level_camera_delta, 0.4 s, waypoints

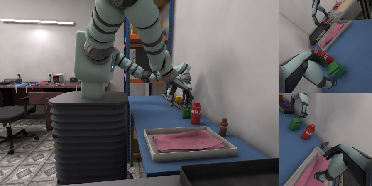R 171 158 587, 0 100 0, 100 0 8, 49, tips 12 9 104, 18 70 105, 4 70 105. L 284 199 845, 0 100 1, -13 -1 99, 49, tips 13 -9 105, 18 -70 105, 4 -70 106. Base. Camera 308, 0 19 98, 100 -1 0

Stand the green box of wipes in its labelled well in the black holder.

R500500500500500500501t500500500i500500500m500500500 L503512480500512500499t500500500i500500500m500500500 B500500500
